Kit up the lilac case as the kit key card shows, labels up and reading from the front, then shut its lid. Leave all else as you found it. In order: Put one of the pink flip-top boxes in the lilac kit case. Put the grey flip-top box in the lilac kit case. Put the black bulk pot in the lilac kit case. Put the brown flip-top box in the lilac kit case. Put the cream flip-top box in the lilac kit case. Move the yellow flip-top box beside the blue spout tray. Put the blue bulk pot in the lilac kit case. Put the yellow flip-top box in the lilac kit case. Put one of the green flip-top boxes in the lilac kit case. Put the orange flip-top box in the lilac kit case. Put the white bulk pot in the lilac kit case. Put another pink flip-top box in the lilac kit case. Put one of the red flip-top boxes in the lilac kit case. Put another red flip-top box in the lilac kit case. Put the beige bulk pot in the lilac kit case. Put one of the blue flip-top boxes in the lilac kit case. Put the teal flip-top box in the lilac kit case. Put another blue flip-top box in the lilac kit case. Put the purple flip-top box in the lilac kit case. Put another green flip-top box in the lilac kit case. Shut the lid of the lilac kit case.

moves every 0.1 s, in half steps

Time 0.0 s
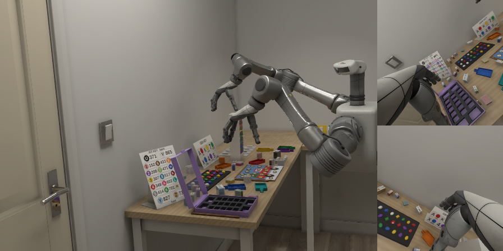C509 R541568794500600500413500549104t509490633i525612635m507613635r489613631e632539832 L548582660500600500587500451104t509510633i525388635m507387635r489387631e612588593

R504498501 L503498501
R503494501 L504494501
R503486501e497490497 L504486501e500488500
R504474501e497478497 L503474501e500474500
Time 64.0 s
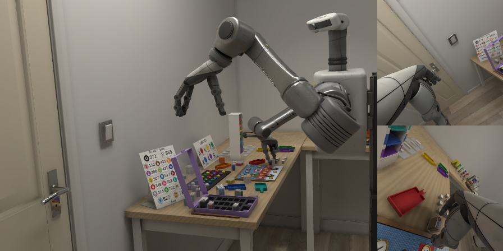C509 R604643818517598489559499580033t513516634i516583635m507547580r489543571e661557793 L508538552500600500593500464104t509510633i525388635m507387635r489387631e580544495

R502506499t500502500
Rt500499500i501498500
Rt500504500i501494499m500500499r500500499
Rt500501500i501500500m500499500r500501500
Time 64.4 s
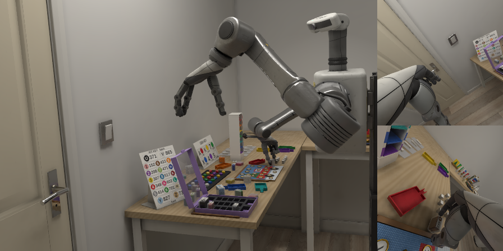C509 R604644818517598489559499580031t513517634i517580635m507547580r489543571e661558793 L508538552500600500593500464104t509510633i525388635m507387635r489387631e580544495

Rt501504500i499500500r500500501
Rt501506500i499498500r500500501
Rt501509500
Rt500504500i500495500
Rt500503500i500496500m500501500
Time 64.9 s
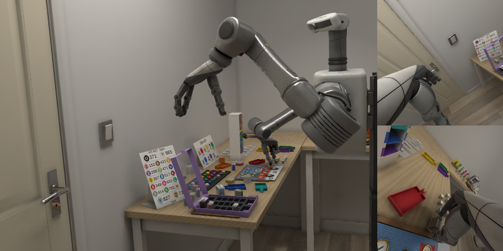C509 R604644818517598489559499580020t514526634i516577635m507546580r489543572e661558793 L508538552500600500593500464104t509510633i525388635m507387635r489387631e580544495

Rt500503500i500496500
hold
Rt500502500i501497500r500500499
Rt500506498i501492498m500500497r500500497
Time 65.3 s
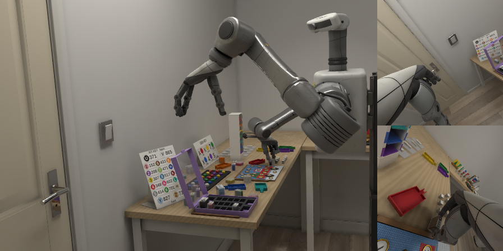C509 R604644818517598489559499580019t515526634i516575635m507547580r489544571e661558793 L508538552500600500593500464104t509510633i525388635m507387635r489387631e580544495

Rt501511497i502487497
Rt500511497i501488497m500500496r500500497
R502490499t501512498m500500497r500500497
R502480499t501512498m500500497r500500497
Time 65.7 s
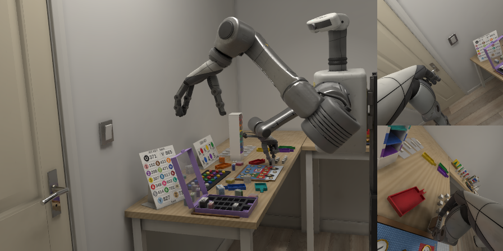C509 R604643818517598489559499580017t515527634i516573635m507547576r489544568e661558793 L508538552500600500593500464104t509510633i525388635m507387635r489387631e580544495

R502470499t501512498m500500497r500500497
R502466499t501512497m500500497r500500497
R502474499t501512497m500500497r500501497
Rt501512497m500500497r500501497
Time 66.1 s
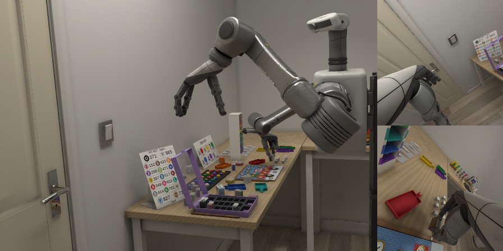C509 R604637818517598489559499580017t515527634i516574635m507547572r489544563e662554793 L508538552500600500593500464104t509510633i525388635m507387635r489387631e580544495

Rt501511497i502488497m500500497r500501497
Rt501511497m500500497r500501498
R499498498500498500500t501511497m500501498
R487490485500486500500t500511498m500501498r500502499
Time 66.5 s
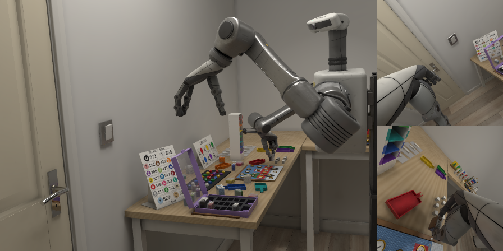C509 R604637818517598489558499581017t515527633i517573635m507548568r489545561e662554793 L508538552500600500593500464104t509510633i525388635m507387635r489387631e580544495

R473484469502472499500t500512498
R458484450503456501500t501512498
R448488437503446501500t501512498
R442490426503440501500t501512497
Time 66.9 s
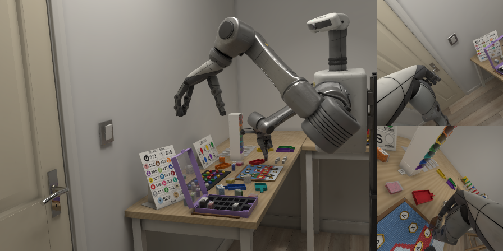C509 R594634807520598497527497596018t515527634i517573635m507548567r489547560e661555793 L508538552500600500593500464104t509510633i525388635m507387635r489387631e580544495

R442492420503438501500t501512497e479512501
R441492416503438501500t501512497
R442492414502438499500t501512497
R441492410502438499500t501512497
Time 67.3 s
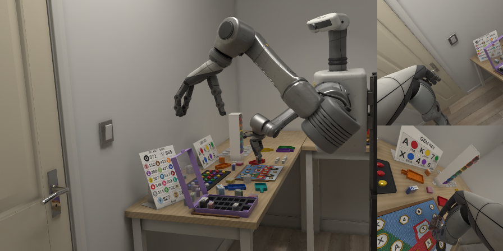C509 R581633790519598509481495598018t515527634i517573635m507548567r489547560e656559793 L508538552500600500593500464104t509510633i525388635m507387635r489387631e580544495

R443492409501438502500t501512497
R444492407501436502500t501512497
R446492406503438501500t501512498e463522495
R445492404503438501500t501512498e458522495
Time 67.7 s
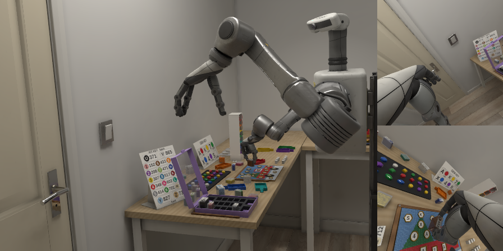C509 R570631772514597517444493582018t515527634i517573635m507548567r489547560e649565792 L508538552500600500593500464104t509510633i525388635m507387635r489387631e580544495

R444492400503438501500t501512498e456524493
R448494399503438501500t501512497e453526490
R448492399503436501500e453520490
R448494399503436501500e449520487
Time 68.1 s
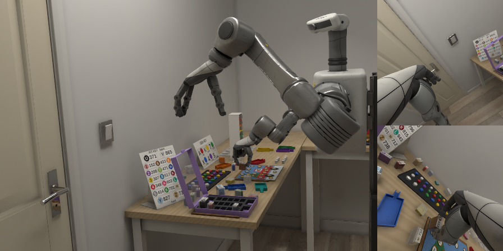C509 R557630751504597525413491548018t515527634i517573635m507548567r489547560e639570790 L508538552500600500593500464104t509510633i525388635m507387635r489387631e580544495

R449494397504438501500e446518488
R451494396505438503500e443516485
R451492394503438503500e440510484
R452494394503438503500e442510483
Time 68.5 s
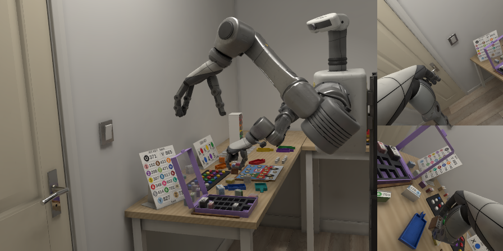C509 R544628726489595528401489498018t515527634i517573635m507548567r489547560e626574787 L508538551500600500593500464104t509510633i525388635m507387635r489387631e580544495

R452496394504436505500e439504480
R455496395504436505500e436498479
R457496394504438505500e433496476
R457498394502438506500e432494472
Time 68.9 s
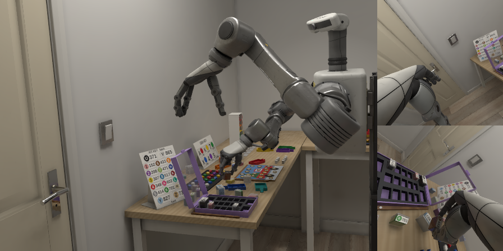C509 R533627702474594523413487453018t515527634i517573635m507548567r489547560e611574782 L508538551500600500593500464104t509510633i525388635m507387635r489387631e580544495

R459500394502438506500e429488469
R461500395502438508500e430486466
R462500397501440508500e429482464
R468502409499446509500e438484464
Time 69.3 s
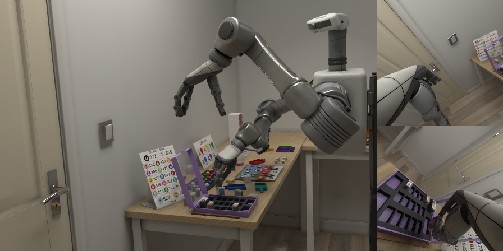C509 R524627679461591511443485419018t515527634i517573635m507548567r489547560e595571774 L508538551500600500593500464104t509510633i525388635m507387635r489387631e580544495

R475506424498456507500e447486467
R484512446499468504500
R491518467499480503500
R496512487498490501500
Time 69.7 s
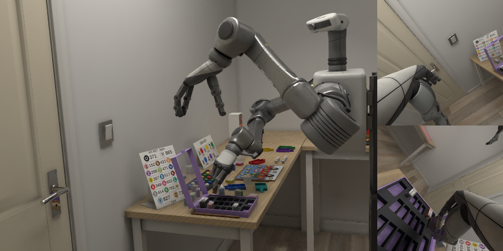C509 R521630668456590503462484409018t515527634i517573635m507548567r489547560e587570768 L508538551500600500593500464104t509510633i525388635m507387635r489387631e580544495

hold
hold
hold
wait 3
R503498503
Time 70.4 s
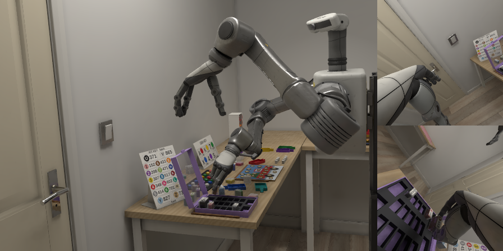C509 R520630668456590502462484409018t515527634i517573635m507548567r489547560e587570768 L508538551500600500593500464104t509510633i525388635m507387635r489387631e580544495

hold
hold
hold
R503514501
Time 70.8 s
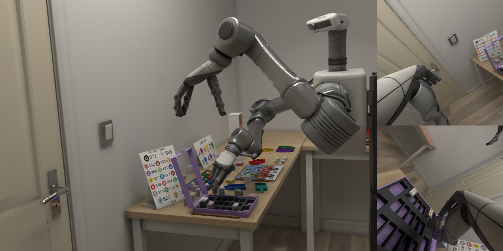C509 R520631668456590502462484409018t515527634i517573635m507548567r489547560e587570768 L508538551500600500593500464104t509510633i525388635m507387635r489387631e580544495

R503528501
R501532502
R501530502i501489498
R500522500
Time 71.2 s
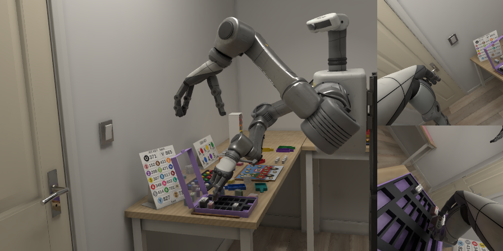C509 R520638668457590502462484409018t515528634i517574635m507548567r489547560e588575767 L508538551500600500593500464104t509510633i525388635m507387635r489387631e580544495

R502514499
R503508501
R505504503500502500500
R508502504
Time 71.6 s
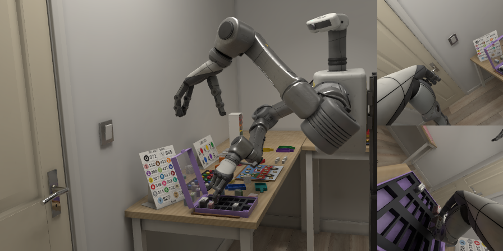C509 R520640668457590502461484409017t515528634i516574635m507548567r489547560e589577767 L508538551500600500593500464104t509510633i525388635m507387635r489387631e580544495

R509500503
R505502503501500496500
R501504502501500491500
R494506500505500482500
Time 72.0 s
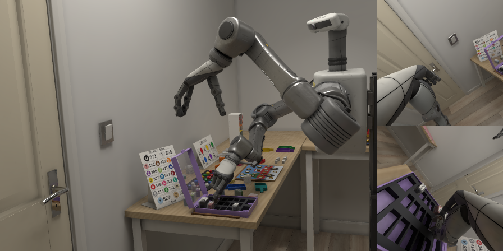C509 R521640669459591503461485409017t515529634i516575636m507548567r489547560e588576767 L508538551500600500593500464104t509510633i525388635m507387635r489387631e580544495

R489510499506500473500
R487512498506500468500
R487510498505500471500
R493504498505500482500
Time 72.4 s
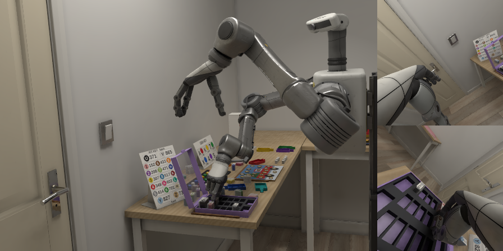C509 R518643668480598507459498409017t515528634i516575636m507548567r489547560e576562761 L507539551500600500593500464104t509510633i525388635m507387635r489387631e580544495

hold
hold
R503496501
Rt501507499i501490498
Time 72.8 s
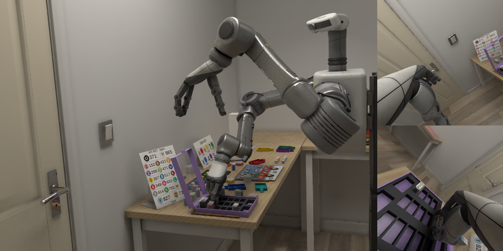C509 R518643668481598508459499409017t515528634i516575636m507548567r489547560e574559760 L508538552500600500593500464104t509510633i525388635m507387635r489387631e580544495

Rt500503499i500497499
R503496501t500500499i500501500
Rt500500499
R503496501t500499500i500501500
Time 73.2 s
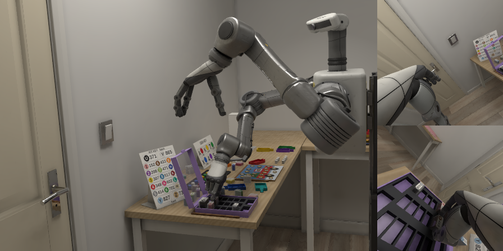C509 R518643668481598508459499409019t515527633i516576636m507548567r489547560e574559760 L508538551500600500593500464104t509510633i525388635m507387635r489387631e580544495

Ri500501500
R502496499t499497501i500503500
R503490501
R503480501t500499500m500500501r500499501
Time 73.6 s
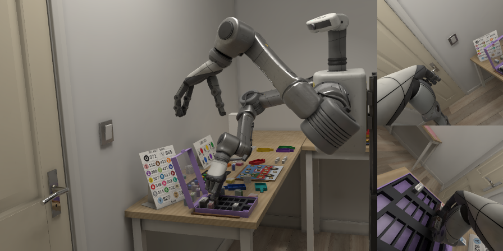C509 R518641668481598508459499409024t514524634i516579636m507548567r489547560e574558760 L508538551500600500593500464104t509510633i525388635m507387635r489387631e580544495

R503466501m500499503r500499502
R503450501t500499500m500499506r500498505
R497418499i500499500m500500506r500498507e488420502
R495392497m499500507r500498507e482390495
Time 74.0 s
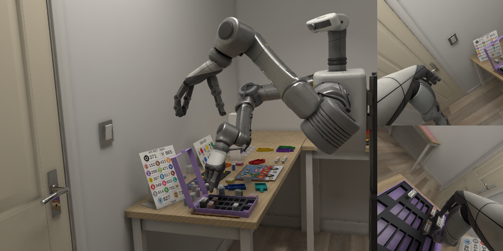C509 R518628668481598507459499409024t514524634i516579636m507548574r489544566e573548761 L508538552500600500593500464104t509510633i525388635m507387635r489387631e580544495

R491376499499498498500m499500506r500499505e489368491
R491376505501496497500m500499505r500500503e498360488
R498388520504490492500m500500502r500500502e508342479
R511408534506482487500m500500502e516324459
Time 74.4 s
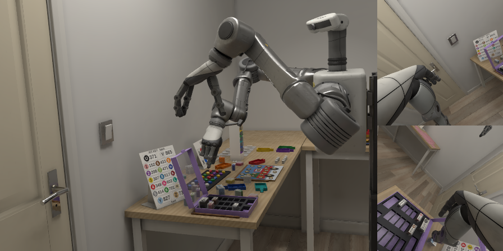C509 R517603670484598508464502407023t514523634i516579636m507547579r489544571e573519759 L508538551500600500593500464104t509510633i525388635m507387635r489387631e580544495

R516430549506478487500e524344456
R526466561508476487500e528428495
R537494568510472486500e528514539
R546512575511464484500e525554557
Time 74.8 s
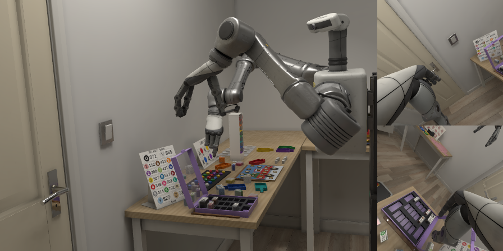C509 R523597683491599511483510402023t514523634i516579636m507547580r489544571e579502759 L508538551500600500593500464104t509510633i525388635m507387635r489387631e580544495

R555526589513456483500e526560555
R563540597513448483500e526554546
R566548598512446486500e526552542
R566552598510444486500e525546536
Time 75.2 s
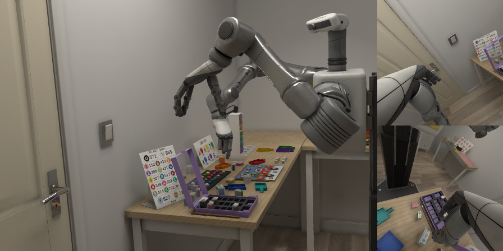C509 R534604701495599517516517403023t514523634i516579636m507547580r489544571e586513770 L508538552500600500593500464104t509510633i525388635m507387635r489387631e580544495

R567556602507442489500e528544535
R565558603504440492500e530542532
R565560603499438492500e534542533
R565562601495438491500e530542528
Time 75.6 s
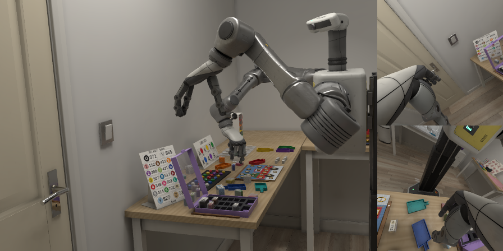C509 R549617724493599515561516423023t514523634i516579636m507547580r489544571e594521778 L508538552500600500593500464104t509510633i525388635m507387635r489387631e580544495

R562562600492440490500e530546526
R557562591490442489500e523544520
R549558579487448487500e512540511
R537554562488458489500
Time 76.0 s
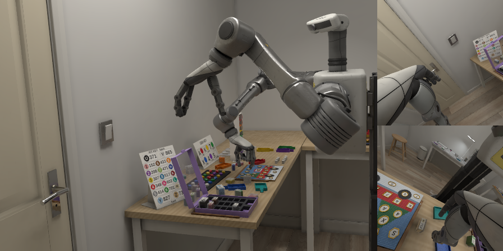C509 R559628740496600504586506448023t514523634i516579636m507547580r489544571e600529783 L508538552500600500593500464104t509510633i525388635m507387635r489387631e580544495

R524552542493472492500
R517542526496484495500
R510522511499492496500
hold
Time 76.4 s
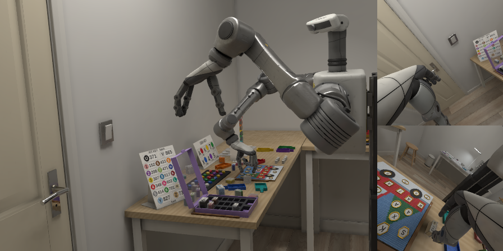C509 R562636746500600499592500461023t514523634i516579636m507547580r489544571e600535783 L508538552500600500593500464104t509510633i525388635m507387635r489387631e580544495

hold
hold
R500512500501502502500t499497500i500502500
R498524501t499496500i500504500
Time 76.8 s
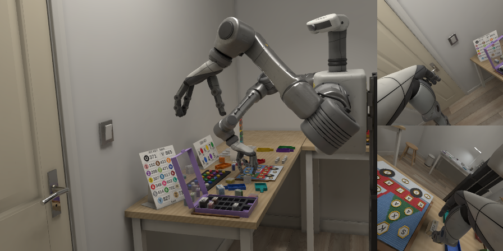C509 R562638745500600500592500461025t514522634i516580636m507547580r489544571e599536783 L508538551500600500593500464104t509510633i525388635m507387635r489387631e580544495

R500530500500502500500
R502526499
R503520501
R503512501
